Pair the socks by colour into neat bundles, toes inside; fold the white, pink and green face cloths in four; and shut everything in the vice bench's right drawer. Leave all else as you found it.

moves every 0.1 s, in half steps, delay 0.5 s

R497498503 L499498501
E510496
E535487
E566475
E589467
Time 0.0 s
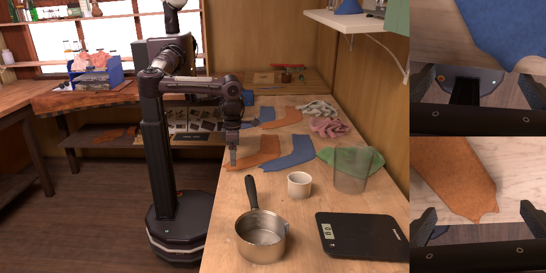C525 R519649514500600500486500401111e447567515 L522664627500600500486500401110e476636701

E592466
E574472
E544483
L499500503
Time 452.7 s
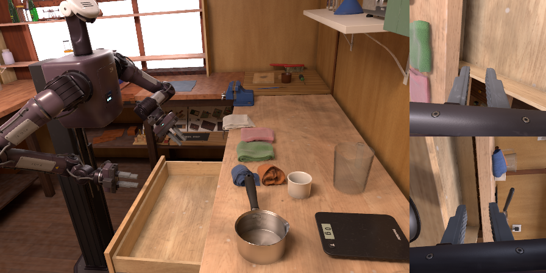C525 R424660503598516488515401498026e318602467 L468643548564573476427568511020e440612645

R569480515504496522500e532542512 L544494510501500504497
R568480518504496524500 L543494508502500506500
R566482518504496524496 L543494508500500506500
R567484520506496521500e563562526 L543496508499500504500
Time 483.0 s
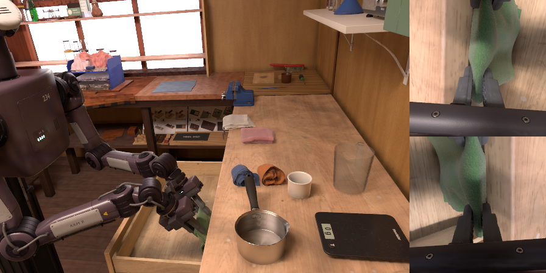C525 R484669434562579504578439487011e363640409 L488669456557579476421560513012e384639521

R472506504 L470504505
R467510503501500502500 L468508505503500501500
R469510503 L470510505
R471514502 L472514504501500502500
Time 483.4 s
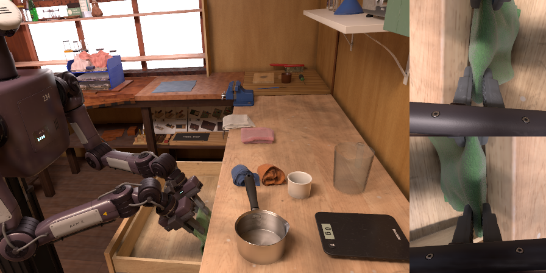C525 R483669434562579504578439487011e362640409 L487669456557579476421560513012e383639522

R472514504 L472516504
R472516504499500503500 L472516504501500502500
R474518503 L474518503
R475520503501500504500 L475520503501500504500
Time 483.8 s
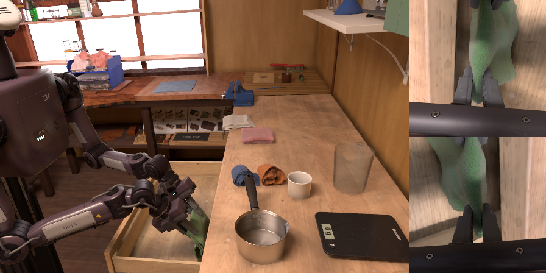C525 R477671435561579504579440487011e357641407 L480671456557579477421560513012e380640526

R475520503 L476520504
R476522504 L476522504
R478522504 L476522504499500503500
R477522502499500503500 L477522502
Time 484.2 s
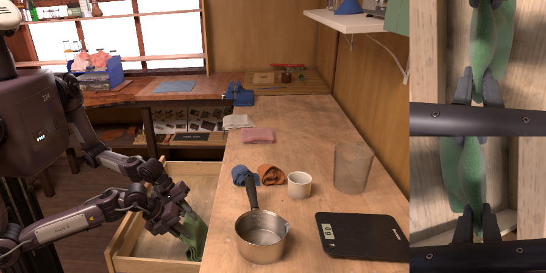C525 R471675435561579504579440487011e352641405 L475675457556580477421560513012e376640529

R477524502 L477524502501500502500
R480524503501500502500 L480524503501500502500e485500501
R480524503 L481524505e485502499
R480524503501500502500 L480524503501500504500e488502502
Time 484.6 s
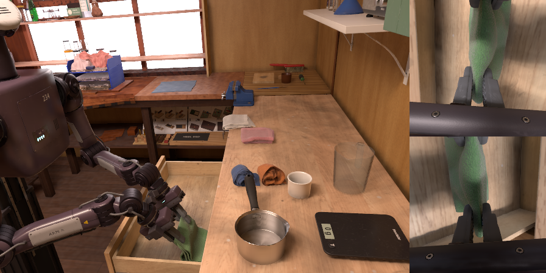C525 R466680436560580504580441487011e348641404 L470680458555580477420559513012e373641532

R480524503 L480524503e491500503
R479524501499500504500 L480524503e488500502
R479524501 L480524503
R480524503501500502500 L480524503501500504500
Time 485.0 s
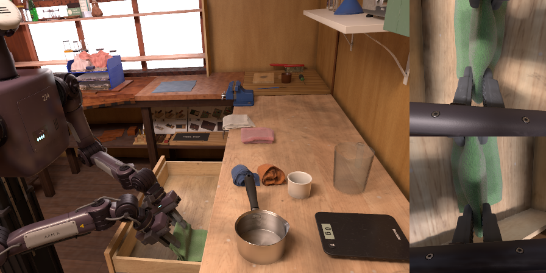C525 R462686437559581504580442487011e344641403 L466686458554581477420558513012e370641533

R480524503501500502500e488500509 L480524503
R485518501 L485518501
R492510501 L490510502
L494504500499500503500
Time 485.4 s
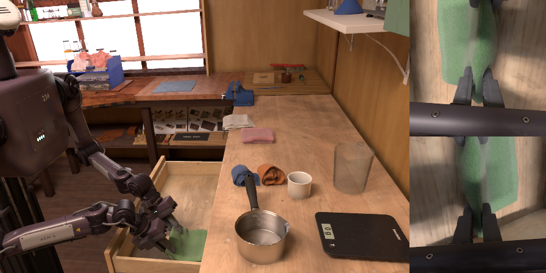C525 R458690437558582504581443487011e342641403 L462691459553581477419557514012e368641534

hold
hold
R498502501
hold
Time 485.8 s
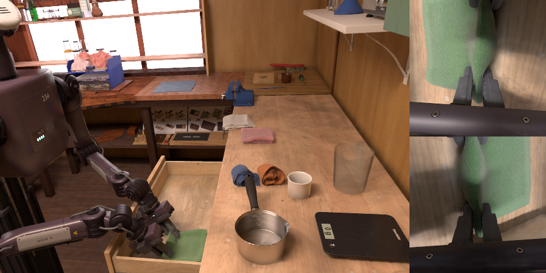C525 R455695438557582505581444487011e339641403 L459695459553582478418556514012e366641535

R498500501501500502510 L498500501500500500510
hold
R497500499501500502511 L498498501
hold
R496500501499500504516 L498498501501498504514
R492496503501500508500 L494496500502498506500
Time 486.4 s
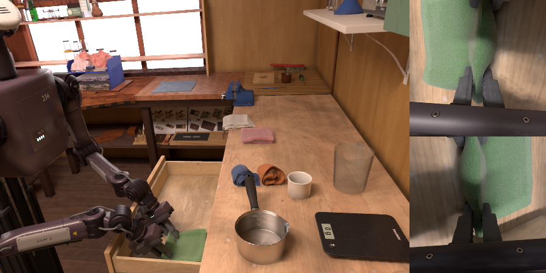C525 R455695438557582505582444487011e339641403 L458695459552582477418556514012e366641535

R490494502502500510500 L489494500502500510500
R486496503502500512497 L485496501501500515500
R482498504502500516500 L484498502502500516500
R482498502502500518509 L482498502504500516500
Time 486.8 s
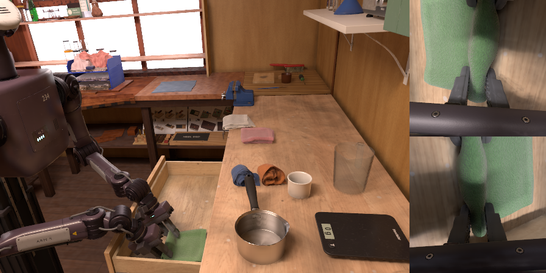C525 R454696437557582505582444486022e339641403 L458695459552582477418556514022e366641535

R482496502504500516500 L480496503504500516500
R480496503504500516510 L480496503502500516500
R480494503502500516500 L480496503502500516500
R482492502501500515500 L482492502504500516500
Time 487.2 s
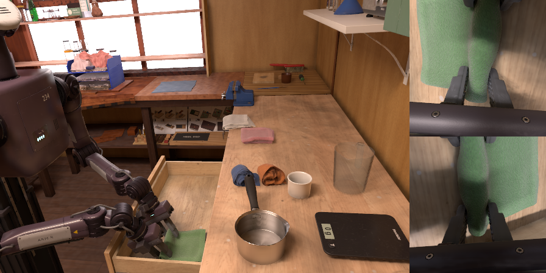C525 R452695438549587506587452486027e340641406 L456695460545587479413548514026e365641532

R485486501502500512490 L485486501502500512500
R494478500 L494478500500500506500
R500472500 L501472502
R504468501 L506468500
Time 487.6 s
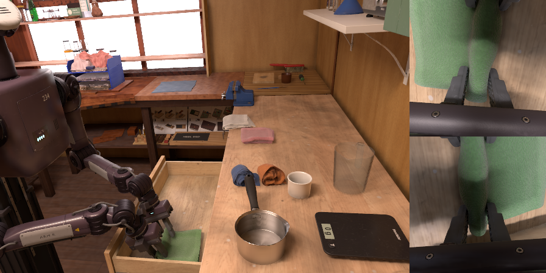C525 R448695438537593508592464485032e340641411 L452694460534592481408537515026e363642527

R506468500 L506468498499500498500
R509468501499500498500 L506468500
R508468499 L506468500501500497500
R508468499499500498500 L506468498
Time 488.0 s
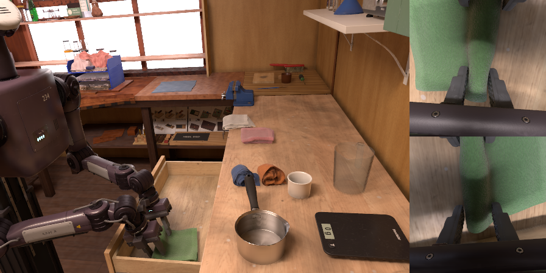C525 R446691439530595509594471484036e341641413 L450691460526595482406529515026e363642524

R506470500 L506470500499500498500
R502482499499500498500 L504482501
L500494500
R500498500
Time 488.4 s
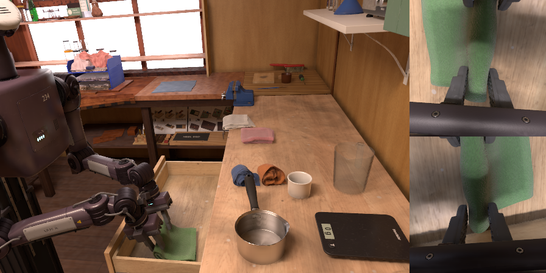C525 R448685438531595509594471484027e343642412 L451685460527594481406530515026e364642524

hold
R500496500 L500496500499500498500
R503486501501500496500 L503486501499500496500
R509472501500500494500 L506474500499500496500
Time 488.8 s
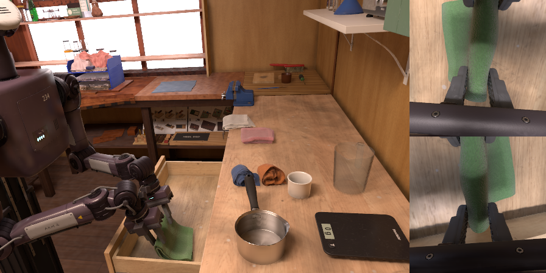C525 R449679438532594508594469485027e344642412 L453679460528594482406531515026e366642524

R510468498500500494500 L508468499498500494500
R510468498500500494503 L512468498500500494503
R510470498498500494500 L513470500500500494500
R512470498498500494500 L513470500500500494504
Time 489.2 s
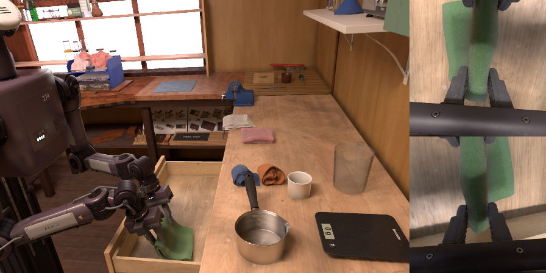C525 R449679438533594509594469485027e345642412 L453679460529594481407532515026e366642524

R513468500500500494500 L512470498498500494500
R513470500500500494500 L512470498498500494500
R508478499 L508476499
R506486500499500496500 L504486501501500496500
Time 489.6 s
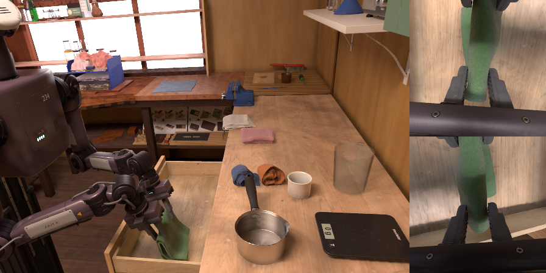C525 R452672438537592508592464485027e347642410 L456672459533592481408536515026e368642525

R505488502 L505488502
R506484504499500496500 L509484507499500496500
R515472507500500494500 L517472511498500494500
R524462508500500494496 L524462515500500494495
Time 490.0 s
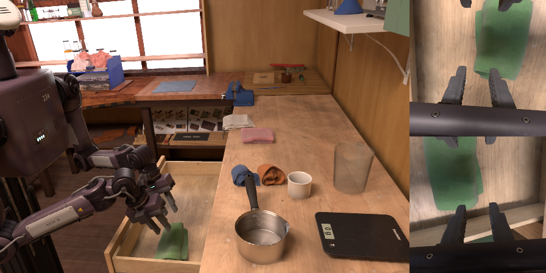C525 R455666437541591508591460485030e349642409 L459666459537591480410540515030e371641524

R529458511500500494500 L530458512500500494500
R531458510499500492492 L534458511499500492492
R532460505499500492500 L535460509499500492500
R533460503497500492487 L534460507497500492487
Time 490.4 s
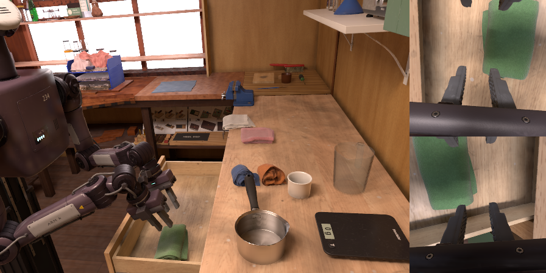C525 R457663438544590507589458485030e352642408 L461663460539590479411543514030e372641525

R536462500498500494500 L536462500498500494500
R539464496500500494494 L539464496500500494494
R540466494499500492500 L541464496499500492500
R540466494499500492496 L541466496499500492496
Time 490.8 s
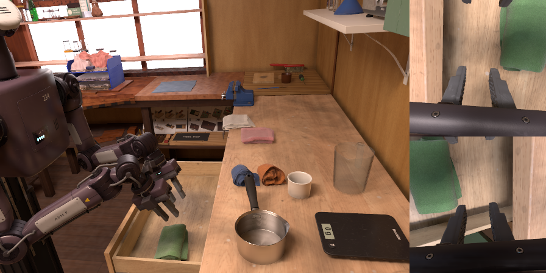C525 R464654440548587507587453485023e360641408 L468654463544587479413548514029e376641522

R541468496500500494500 L541470496500500494500
R541472496500500494495 L541472496498500494495
R532480495 L530478495499500496500
R518486498499500498500 L518486498
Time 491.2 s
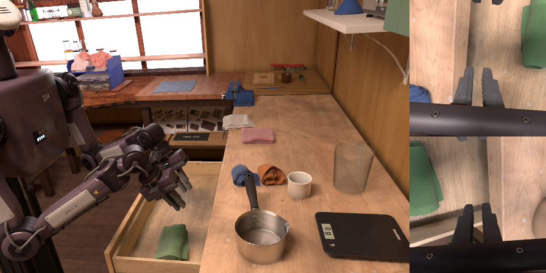C525 R473646440553585506585449486011e368639409 L477646463548585478416552514011e383639518

L506492500499500498500
hold
hold
hold
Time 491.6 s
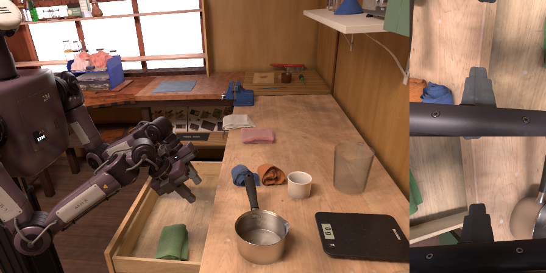C525 R482640438557582505582445486000e375636412 L487640462552582477418556513000e389636514

R495504498501500502510 L493506498501500502510
R488512496499500504519 L484514497501500504519
R475524494499502509500 L471526498503500508500
R466534493500502511531 L463536497504498511531
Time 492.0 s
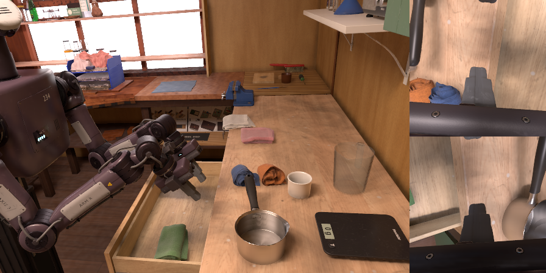C525 R484639438557582505582444486000e376636412 L488638461553582477418556513000e390636514

R464540494500500513500 L460542495505498513500
R466544493501500515524 L462544495505500515523
R469546496501500515500 L464544496503500514500
R470548500502500512506 L467546497502500512505
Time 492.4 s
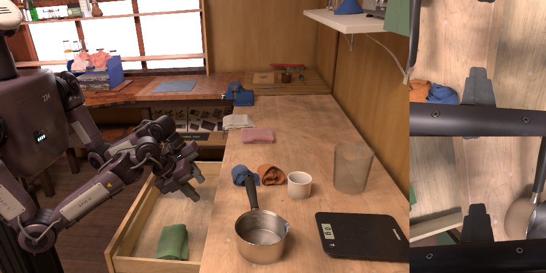C525 R483640438555583505583446486000e375636412 L487640461551583477417555514000e389636514

R471548502502500510500 L470546498502500512500
R472548504502500510504 L470548500502500512504
R474550505502500510500 L472548499502500510500
R477550506502500510503 L474548499501500508503
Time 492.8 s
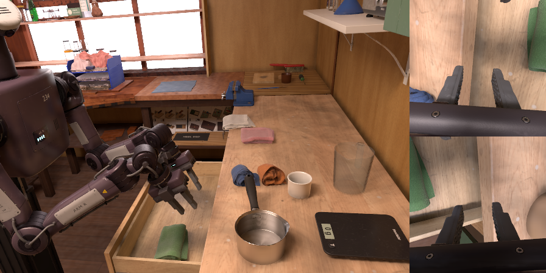C525 R475650436546589505588455485040e369639413 L478650460542589481412545515040e384638516

R477550506501500508500 L477546500501500508500
R478550504501500508503 L477548502502500510503
R480552503502500512500 L481548501502500512500
R484552504503500514500 L484548502503500514500
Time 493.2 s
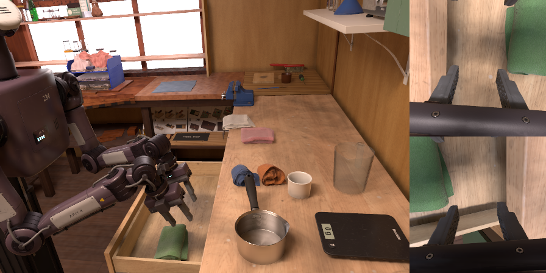C525 R469661436538592506592463485050e363640414 L472661460534592482408536515049e380639516

R488552502502500518500 L486548503502500518500
R490548502504500522500 L488544502503500520500
R492534501502500518500 L492530501502500516500
R494518502502500510500 L496516501502500510503
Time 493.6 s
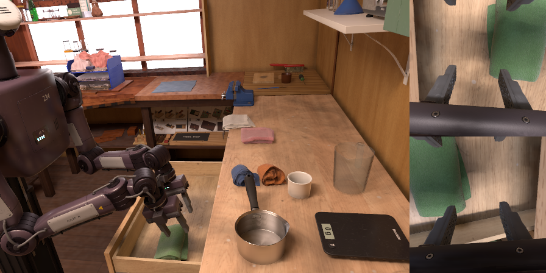C525 R465672437533594507594469485056e360641415 L467671459528595483406531515055e377640516

R496506499 L496506499502500506500
hold
R498498501
hold
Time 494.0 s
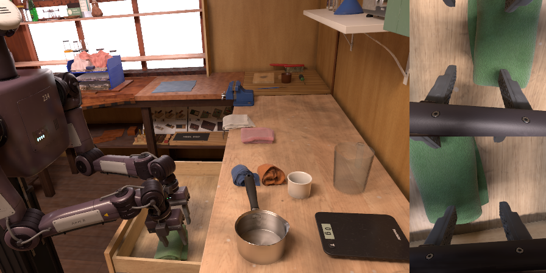C525 R462684438517598510597485484056e363640420 L464683460514598486403516516055e378639510

hold
hold
hold
hold
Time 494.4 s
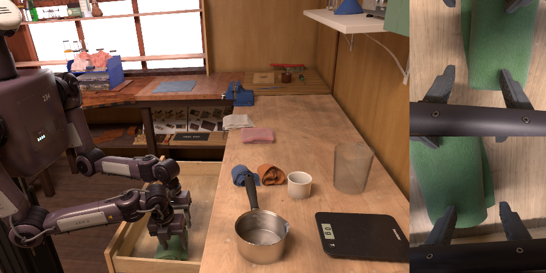C525 R462686438514598510598487484056e364639420 L464684460510599486402512516058e379639509

R498502501501500502500 L500500500
R499504498 L501504502
hold
L498500501
L497500499500500500497
R498506501501500502500 L500506500501500502500
R498514501499500504500 L500512500
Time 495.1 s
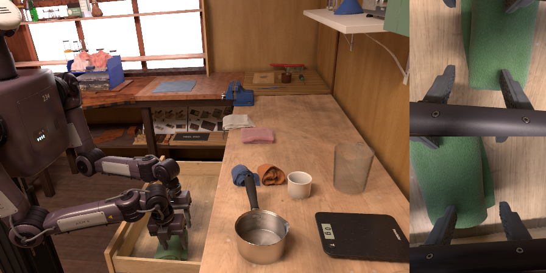C525 R462687438514599510598488484056e364639421 L464684460510599486402512516058e379639509

R498510501 L500510500499500503500
R498502501
hold
R498504501501500502500 L498504501
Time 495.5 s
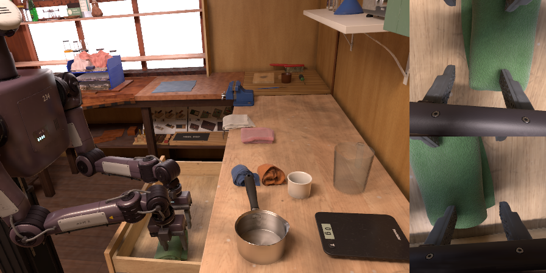C525 R462687438513599510598488484056e365639421 L464685460509599487402512516058e379639509

R500512500501500504500 L501514502501500502500e515496501
R500512500 L503514501e520496501
Le513496500
hold
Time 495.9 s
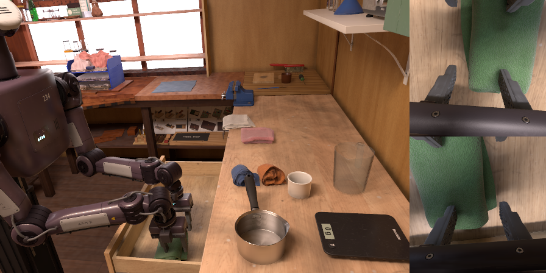C525 R462689438512599510598490484056e365639421 L465687460508599486402510516055e379638509

R498502501501500502500 L498500501500500500497
R498510501499500504500 L500510500501500502500
R500514500 L503514501
R499512498501500502500 L503512501499500503500
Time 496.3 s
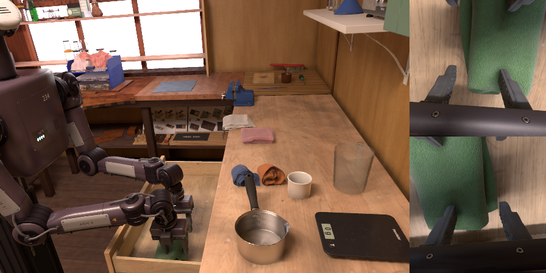C525 R462691438510599511598492484056e366639421 L465690460507599487402509516055e381638509

R499506498 L500506500
L498502501
hold
hold
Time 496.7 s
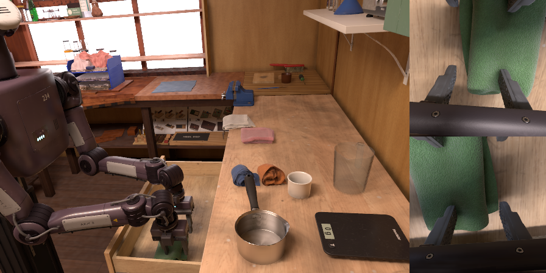C525 R462692438508599511599494484056e368638421 L465691460506599487402508516052e382638509

hold
R498506501499500498496 L500504500502500499500
R498506501499500496489 L499508498502500499493
R496506499498500494500 L497504499501500497500
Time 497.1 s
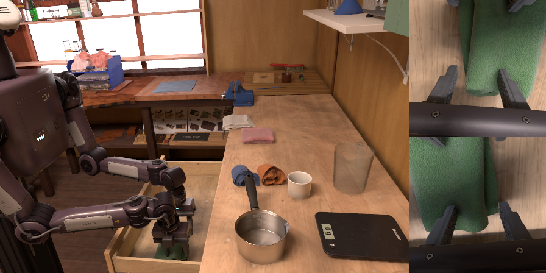C525 R462693438507599511599495484056e368638422 L465692460505599486402507516052e383637508

R496504499498500494482 L496502501501500496485
R496504499498500494500 L496502501499500496500
R497502499498500494486 L496502499498500494479
R497502499500502494500 L498500501499500492500
R496504499499502492490 L498500501499500492491
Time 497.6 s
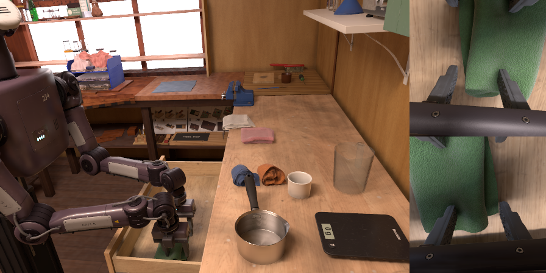C525 R462694438509599511598493484056e367638421 L465693460505599487402507516052e383637509

R496504499498500490490 L496500501498500490500
R496502501498500490493 L496502501498500490493
R496502501497500491500 L496502501498500490500
R496504499497500491491 L498502501499500492491
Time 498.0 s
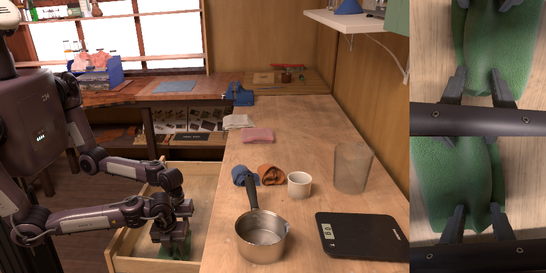C525 R462694438513599510598489483033e365639420 L465693460509599486402512516032e381638511

R496504499499500492500 L498502501500500494500
R497504499500500494493 L496502501500500494493
R497504499499500496493 L498502501498500494493e502502516
R497504499499500496495 L498502501499500496494
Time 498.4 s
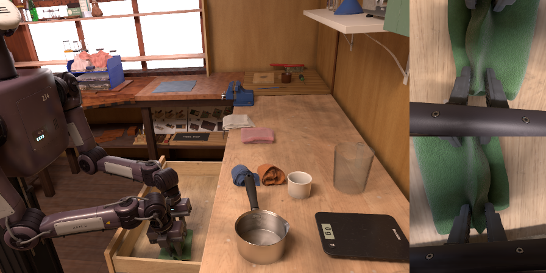C525 R461693438520598509597482483019e361640418 L464692460516598485403519516018e379639515

R497504499499500498495 L498502501501500497494
R497504499500500500495 L498502501500500500494
L501502502500500500500
hold
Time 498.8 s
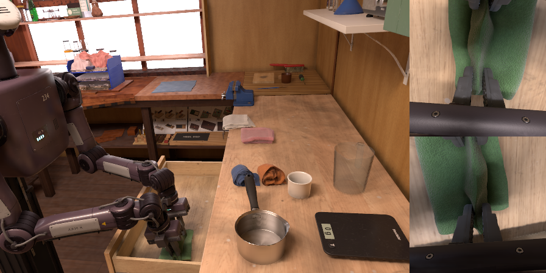C525 R461693438525597508596477484011e358641416 L464692460521596484404524516012e378640518

hold
R497498497497500499500 L498496501
R497492497 L500490500499500498500
R499480496499500496500 L500480500499500496500
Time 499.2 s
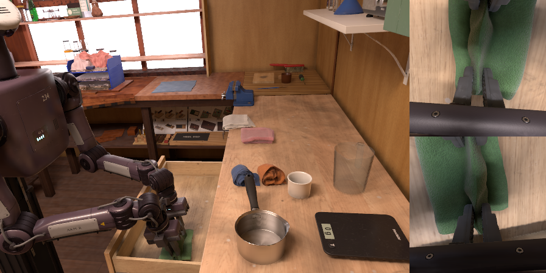C525 R461693438526596508596476484011e358641416 L464692460522596484404524516012e378640519

R501466496499500492500 L502468499498500494500
R502460495498498490500 L502462499499500492500
R503458497498498490500 L504460499498500490500
R506458498498500490500 L506460498498500488500
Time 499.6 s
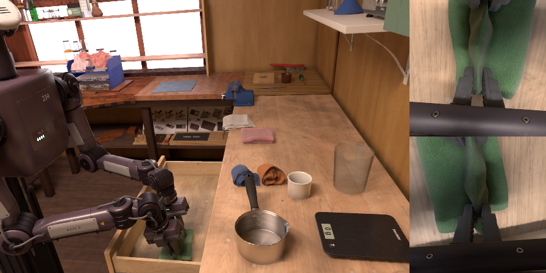C525 R461692438526596507596475484010e357641415 L464691460523596484405525516012e378640519

R508458497498500490500 L508460499498500488500
R510460498498500488500 L510460498498500488500
R512460498498500488500 L515460499498500488500
R516462496498500488500 L516462498498500488500
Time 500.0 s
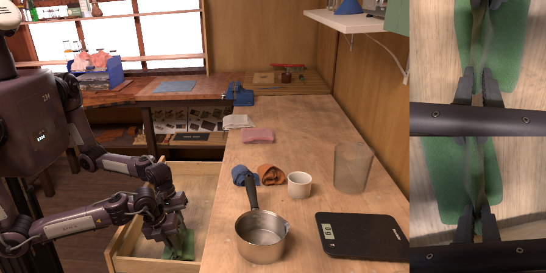C525 R461685437532595507594470485009e356641414 L465685459527595483406530516011e377640520

R520462497497500486500 L518462498497500486500
R525464497497500486500e512498491 L523464498499500485500
R526466497499500485500 L527466499499500485500
R531472497499500485500 L531472497497500486500
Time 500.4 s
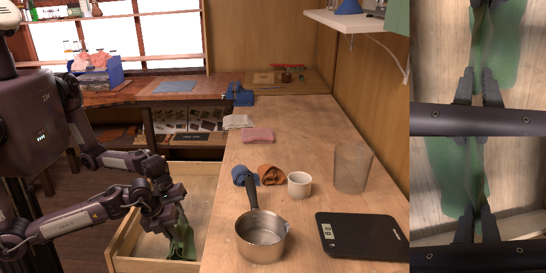C525 R463677437539592506591462485009e355641411 L467676459535592481409538515011e377640523

R535476496497500486500 L537476495497500486500
R536482493497500486500 L537484495497500486500
R536486493498500488500 L537486495498500488500
R525492497499500492500 L527490499498500490500
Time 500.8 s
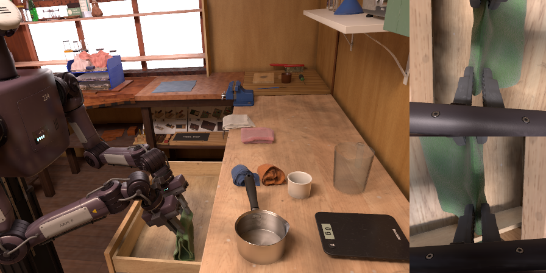C525 R469668436548588505587453486009e357641408 L472668458544588480413547515011e381640526

R515494499498500494500 L515494499
L504496501
hold
hold
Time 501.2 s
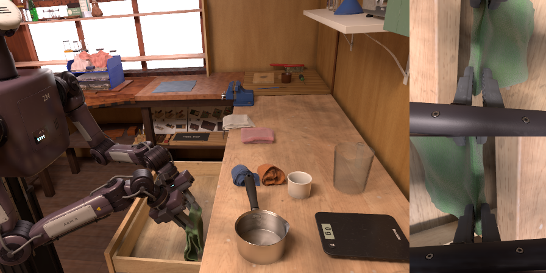C525 R478664435558582503581443487009e362640406 L481663457553582478418556514011e388637529

hold
hold
hold
hold
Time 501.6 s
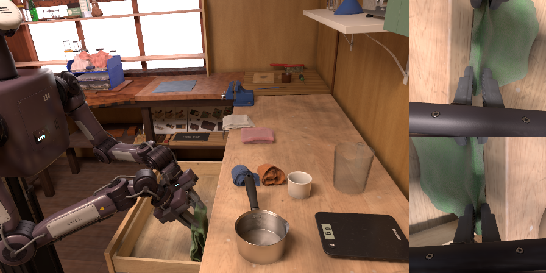C525 R480663435559580502580441487009e364640405 L484663457555581478420558513011e389637530

hold
hold
R500498500 L500498500
R500494500 L500494500501500497500
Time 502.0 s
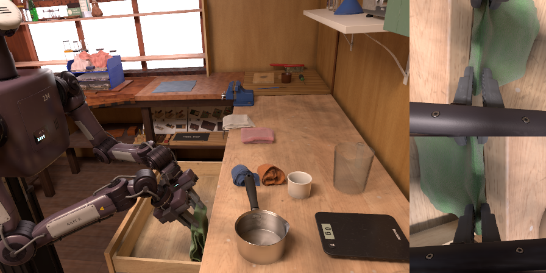C525 R480663435559580502580441487009e364640405 L484663457555581478420558513011e389637530

R500488500501500497500 L500488500501500496500
R500480500500500494500 L500482500498500494500
R502474499499498492500 L500474500497500492500
R504470499499498492500 L500472500499500492500
R502472499500500494500 L502474499499500492500
R502478499501500496500 L503478501499498492500
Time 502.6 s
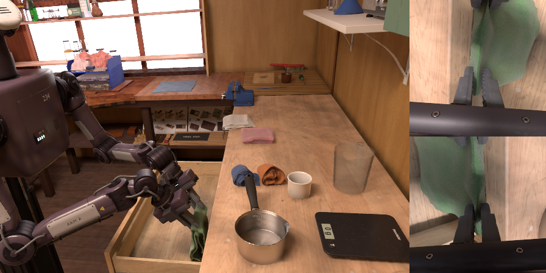C525 R480663435559580503580441487009e364640405 L484662457555580478420559514011e390636530

R500486500501500496500 L503486501
L500492500
hold
hold
